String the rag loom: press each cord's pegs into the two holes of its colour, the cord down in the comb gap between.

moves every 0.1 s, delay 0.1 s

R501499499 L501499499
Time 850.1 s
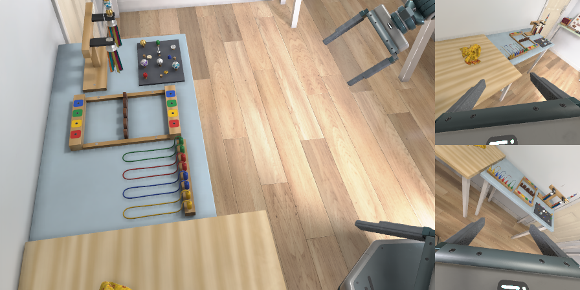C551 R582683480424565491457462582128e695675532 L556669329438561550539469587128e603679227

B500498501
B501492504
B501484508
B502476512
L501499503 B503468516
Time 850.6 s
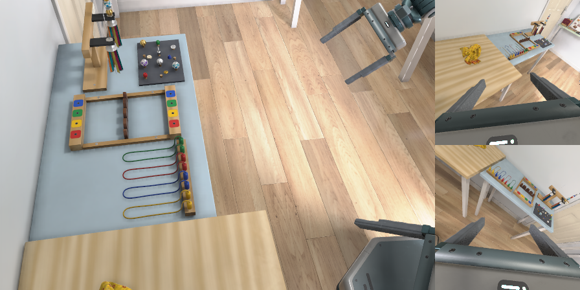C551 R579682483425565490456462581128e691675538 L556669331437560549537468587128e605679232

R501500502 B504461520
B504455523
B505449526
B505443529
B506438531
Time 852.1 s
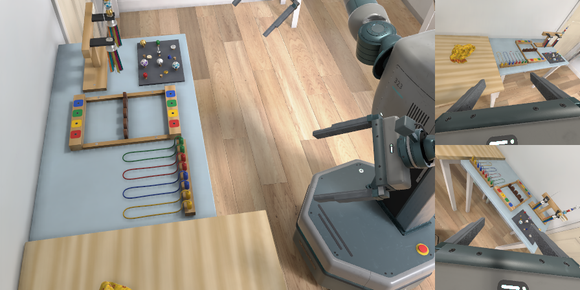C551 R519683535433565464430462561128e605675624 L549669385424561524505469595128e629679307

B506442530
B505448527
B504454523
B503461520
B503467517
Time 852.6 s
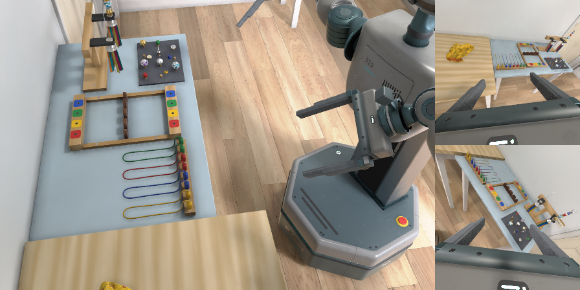C551 R500683545437565458425462554128e577675641 L544669398422561517496469595128e632679328

B502475513
B501483508
B501491504
hold
hold
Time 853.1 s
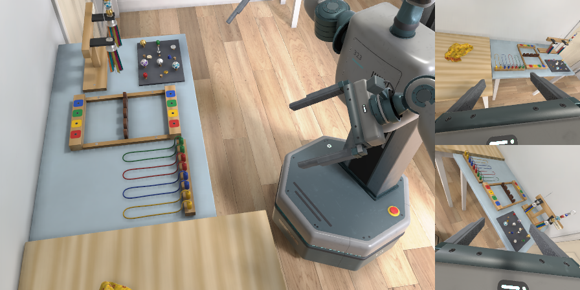C551 R494683548438565456423462552128e569675646 L542669402422561514493469595128e632679335

hold
hold
hold
hold
hold
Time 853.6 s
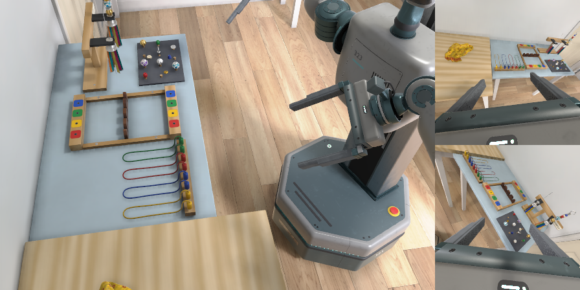C551 R494683548438565456424462552128e569675646 L542669401422561515493469595128e632679335

hold
R501500500 L501500500
Re505493501 Le502498499
Re509487502 Le504496498
Re511482503 Le506493498
R502499500e511482503 Le506493498
Re509484502 L502500500e506494498
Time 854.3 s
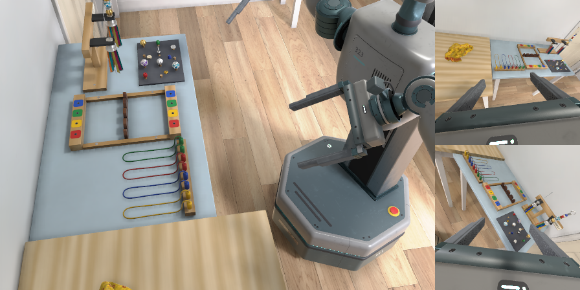C551 R494683548438565456424462552128e572671647 L542669402422561515493469595128e633677334

L502499500
hold
L501499500
hold
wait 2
R497500494500500499460 L497501501499501500460
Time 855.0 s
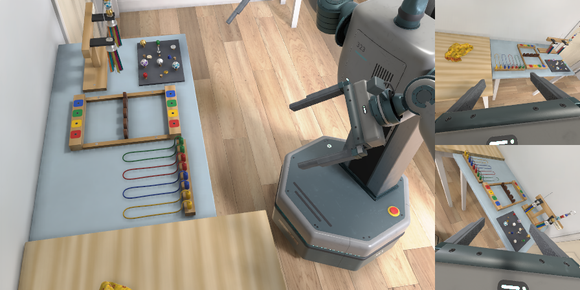C551 R494683548438565456424462552128e574668647 L542669401422561515493469595128e634676334

R491503487499500499460 L492504503498501500460
R480507474498499497460 L482510505497502500460
R471512463497499496460 L473515507496503500460
R464515453496498495460 L466519509495504500460
R462517446495498495467 L463522510494505500464
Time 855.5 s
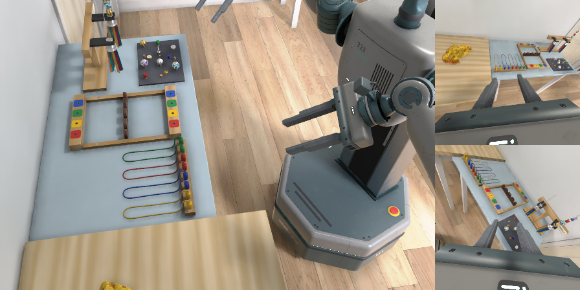C551 R485686537441566454421467552043e556670642 L534674403422561514496473596046e627678335

R464518441495498494500 L462523512494505500500
R468518438495498494500 L462523512494505500500
R473517435495499494500e422532447 L462524513494505500500
R479517432495499495500e430529444 L463524513493505500500
R486516430495499495500e437527441 L464524513493505501500
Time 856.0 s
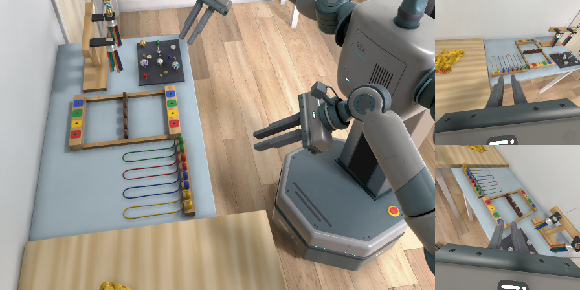C551 R472694513449568448418478552021e523681624 L518683408424563515503481598021e613683340

R492516428495498494500e443527439 L464524514493505501500
R499516427495498494500 L463525514493505501500
R504517427495498494500 L461525514493506500500
R511517428494498494500 L459527514493506500500
R516518430494498493500 L457527515493506500500
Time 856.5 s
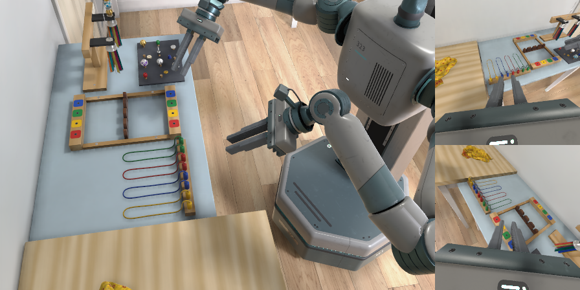C551 R470701484456568442415488551021e502691599 L502694414425565514511491599021e601688346

R519522432494498493500 L458530515493506500500
R519528436495498493500 L461532515493505501500
R514538447496498495500 L470533514494504501500
R507544460497499497500e495530473 L480533513
R502542474 L489527510e493515507
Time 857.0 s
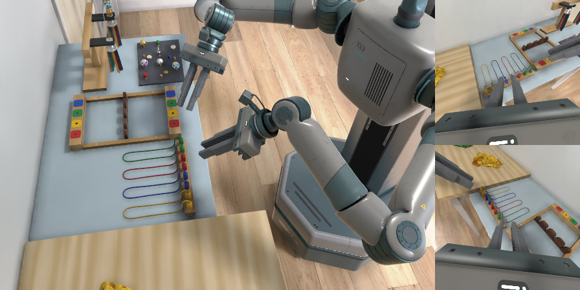C551 R475716459463568436413499549021e494703580 L487708421426566513517500598021e591694353

R500533485 L496520508
R500519493
R501509497
L501501500
hold
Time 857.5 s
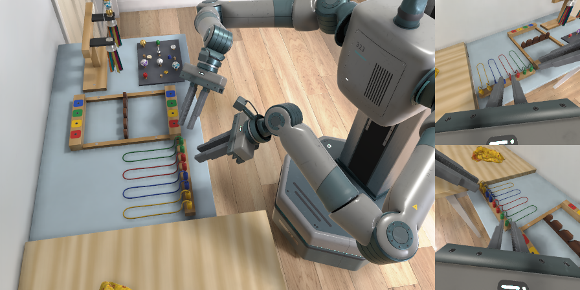C551 R475723456464567436413500549021e495708578 L486712422426566513518500598021e590697354

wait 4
R501498500 L502498500
R502497500
L502497499
L502498499
hold
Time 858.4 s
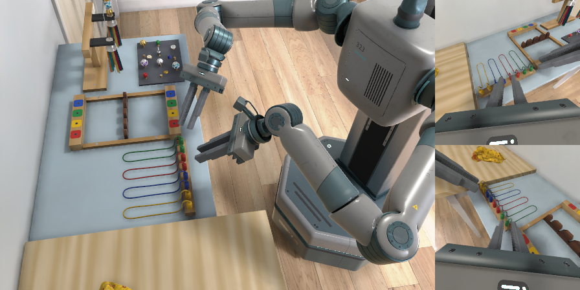C551 R475722456463567436413500549021e495707578 L486712422426566513517500598021e590697354

hold
hold
R499504497
R497509494
R495517489
R492522485
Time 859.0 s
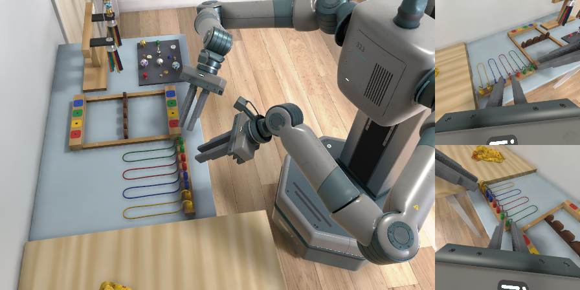C551 R474725454464567436413500549021e495709577 L487712422426566513517500598021e590697354

R493522484499500500500
R494518486
R497510491
hold
hold
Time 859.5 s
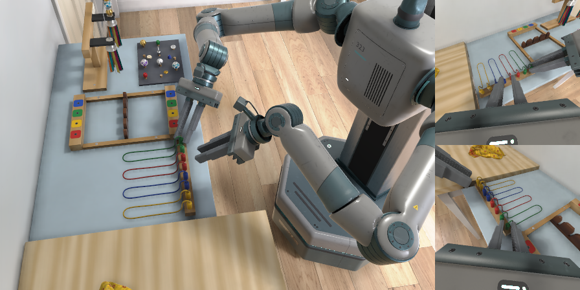C551 R471732450464567435413500549021e495714574 L487712422426566513517500598021e590697354

hold
R501499500500500500479
hold
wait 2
R501498500
R501492500
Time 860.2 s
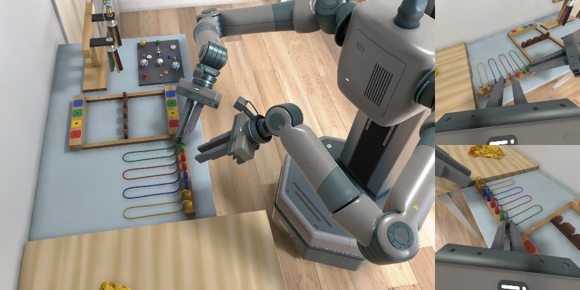C551 R471732450464567435413500549012e495714573 L487712422426566513517500598021e590697354

R501485500
R501474500
R500464501 L501499501
R495453505500501500500 L501499503
R488446511500503500500 L500499507
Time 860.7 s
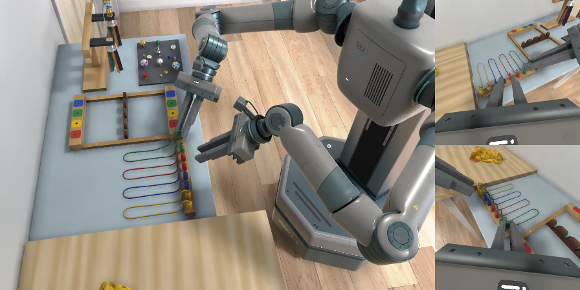C551 R471722450464567435413500549012e493709572 L486712422426566513517500598021e590697354

R476448521500506500500e495470505 L499499513
R466455530501509500500e498472514 L498499521
R457463537500511500500e501476518 L496499531500501500500
R454469541500513500500e503481521 L493501540
R453475541500513501500 L488510541
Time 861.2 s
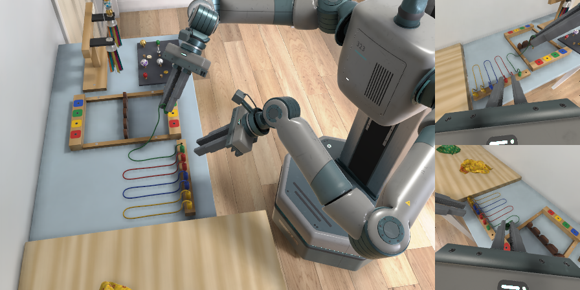C551 R458705461457567440419501559012e493698577 L485713431426566514518500598021e584697359

R455479539500512501500 L483521538
R463485533500510501500 L482531527
R472490525500508501500 L481535516500500500500
R480493519500506501500 L482534508
R484494515500505500500 L483532504
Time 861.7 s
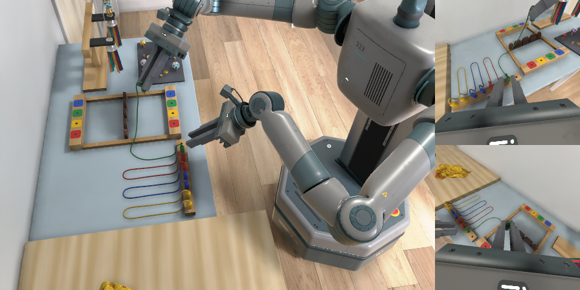C551 R443699474449567446428500569012e494694583 L478724442426566514518500598021e577704368

R488495512500504500500 L484525503
R491497509500503500500 L486519502
R495498505 L490511501
hold
R500498501
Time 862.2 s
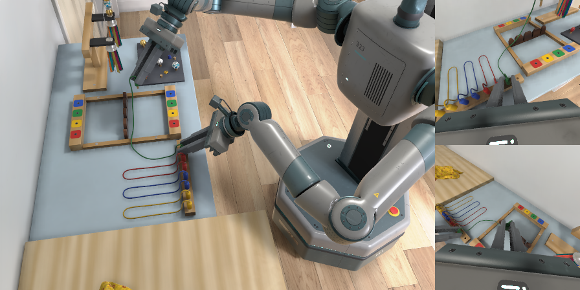C551 R439698478447567448431500572012e495694584 L472732443426566514518500598021e575709371

hold
hold
L501499500500500500479
hold
hold
hold
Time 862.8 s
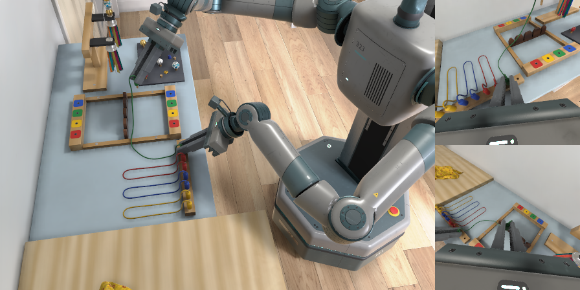C551 R439698478447567448431500572012e495694584 L472732443426566514518500598012e575709371

R500499499 L501495500
R499498499500501500500 L501488500
R496497499500502500500 L501477500
R493495499500503500500 L501465500
R487494498500505501500 L501454505500501500500e490468501
R480492499500508501500 L500443513500503500500
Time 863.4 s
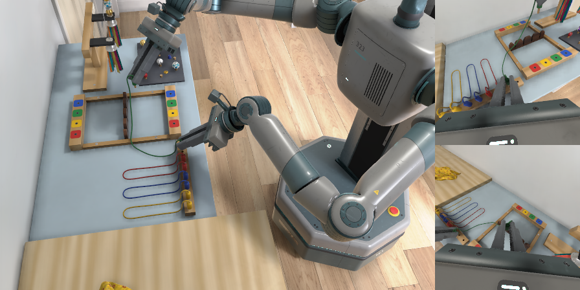C551 R436697478445567450433500574012e494693583 L472723443426566514518500598012e573703371

R472491500500511500500 L499440525500505500500
R465489503500514500500 L497442538500508500500
R459490504500516500500 L496448550500510500500
R455491505500518501500 L495454558500512500500
R451492503500519501500 L495462562500513500500
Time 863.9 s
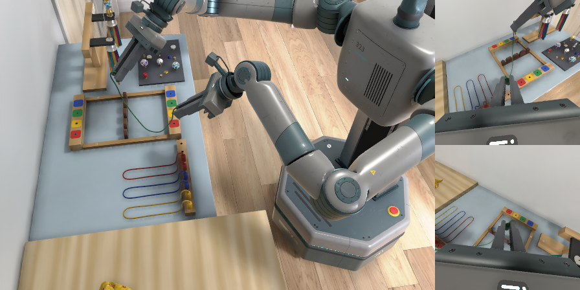C551 R422694479437567461447501585012e491691574 L470701458429567522529500596012e564687380

R447495502500519501500 L494471563500515501500
R446500499501518501500 L494483561500515501500
R446505497501516501500 L495496556500514501500
R450510495500513501500 L498506548501512501500
R455515495500510501500 L503514537501510500500
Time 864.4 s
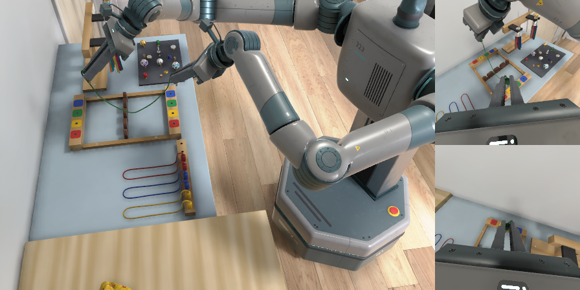C551 R398696479430568478470501595012e487688559 L468696484434566536548500588012e556682394

R461521496500507501500 L509520526501507500500
R466525496 L515526517
R473530497 L516531510
R480535498500501501500 L514535506500501500500
R487539499 L508539503
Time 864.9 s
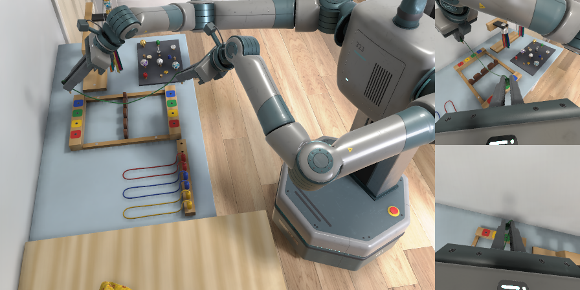C551 R386706478429567481475500597012e486691550 L472706490436566539552500585012e556690395

R494540500 L500540502
R501537501 L490537502
R506530502500500501500 L479530504
R508521502 L473521505
R507514502 L473514505
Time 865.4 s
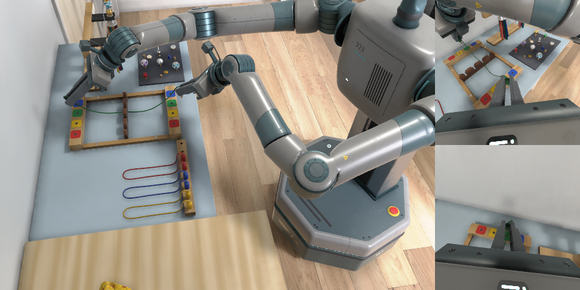C551 R386720478428567481475500597012e487699553 L467720491437567540553500585012e556699398

R506508501 L479508503
L488503502
hold
hold
hold
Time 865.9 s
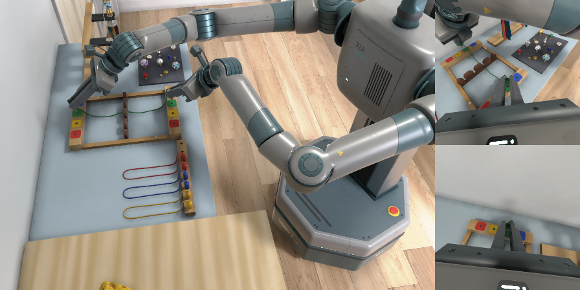C551 R387722478428567481475500597012e488700554 L461722492436566539552500585012e555700401

hold
R502502502 L499502499
R502505503500500499500 L497506498500500501500
R502507503 L497508498
R501507502 L498508499
R501506501 L500507499
R501507501 L501508500
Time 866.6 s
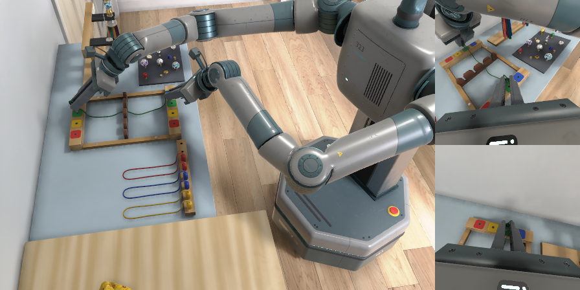C551 R387725479429568481475500597012e488702555 L460725492436566539552500585012e555702401

R501509500 L502510500
R501512500 L502514500
R502519500500500500500 L502521499
R503523501 L502528499
R502521500 L502529499
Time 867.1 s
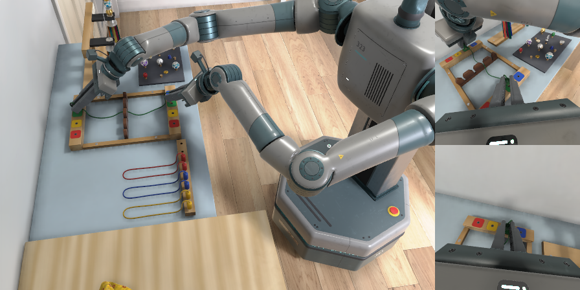C551 R387728480427566481475500597012e489704556 L460726492434563540552501585013e556705400

R502520500
hold
R502517500 L500518500
R501510500 L499509501
R501502499 L499502501
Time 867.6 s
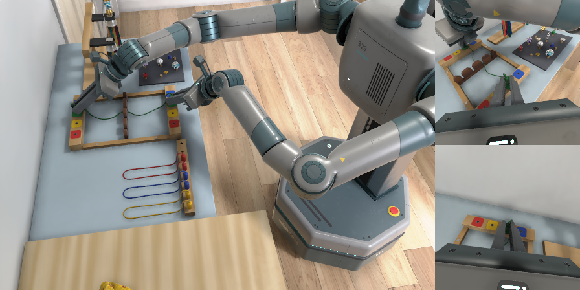C551 R387728480426564481475500597012e489705556 L461729491433563540552501585013e557706400

R500500499 L498500501
hold
L499499501
hold
hold
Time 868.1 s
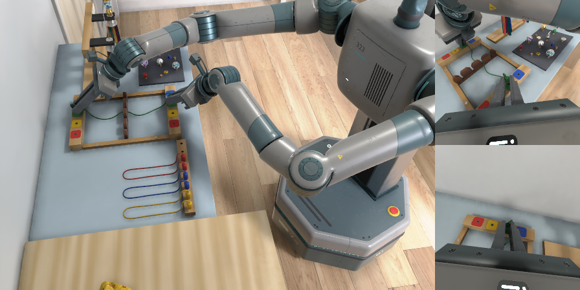C551 R387729480428567481475500597012e489704555 L460729492436566539552500585013e556704401

R502505500 L501496500498500497500
R502510500 L501492500497500494500
R502514500 L502490500496500492500
R502517501 L503491501495500492500
R502520501
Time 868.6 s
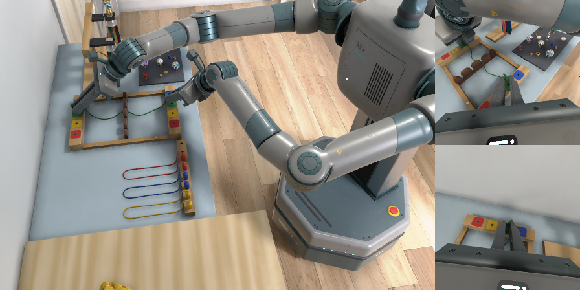C551 R387729480427566481475501597012e489705556 L461727492440571537553500585013e554698404

R502521501
hold
R503518501 L501499499500500499500
hold
hold
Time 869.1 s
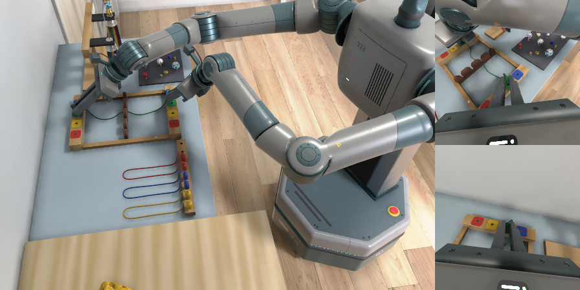C551 R387730480426564480475501597013e489706557 L461726492443574535552500585013e553696405

hold
hold
hold
L499500500
L499501500
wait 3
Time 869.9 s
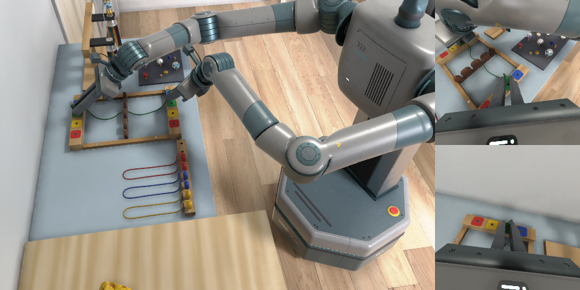C551 R387730480426564480475501597012e489706557 L461726492443574535552500585013e553696406

R502507500 L500502499
R501498500 L500503498500500501500
R501496499 L501504498
R502495499 L502504499
R502495500 L503503500
L502503500
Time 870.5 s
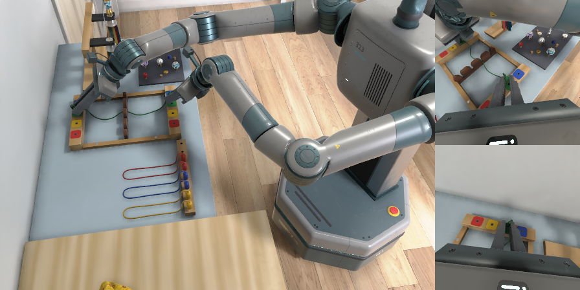C551 R387730480428567481475500597013e489704555 L460728491442574535552500585013e553698405

L502504500
L502505500
L502505500
L502505500
hold
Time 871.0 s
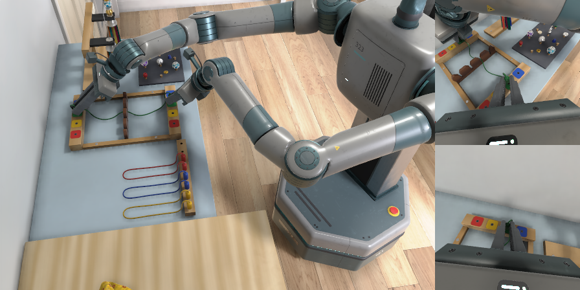C551 R387730480429568481475500597013e489704555 L461729491442573536552500585013e553699404

hold
L502501500
L502497501
hold
L502496501
L502496500
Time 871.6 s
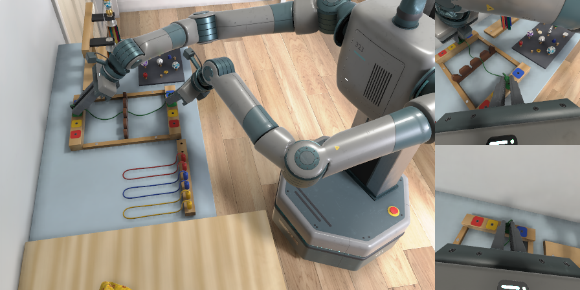C551 R387730480429568481475500597012e489704555 L461729492443574535553500585013e553698405

hold
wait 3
L502499500
L503499500
L504498500
hold
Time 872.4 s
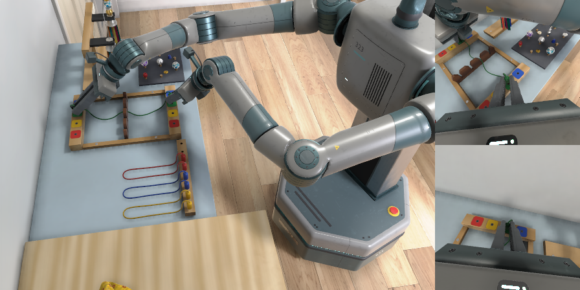C551 R387730480429568481475500597012e489704555 L461728492443574535552500585013e553698405

hold
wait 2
L503499499
hold
L503500499
L503502500
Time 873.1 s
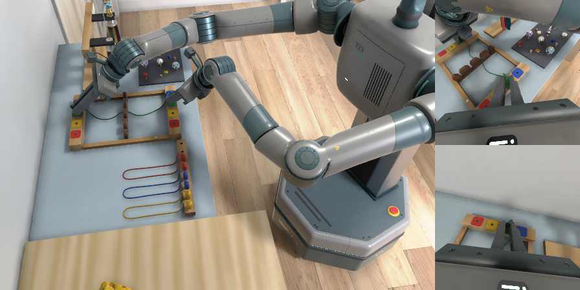C551 R387730480429568481475500597012e489704555 L461728491442574535552500585013e553698404

L502505500
hold
hold
L503501500
hold
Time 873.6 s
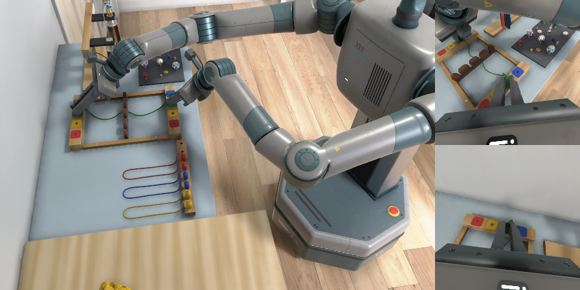C551 R387730480429568481475500597012e489704555 L461730491442573535552500585013e554699404

hold
L502501500
L502502500
hold
hold
hold
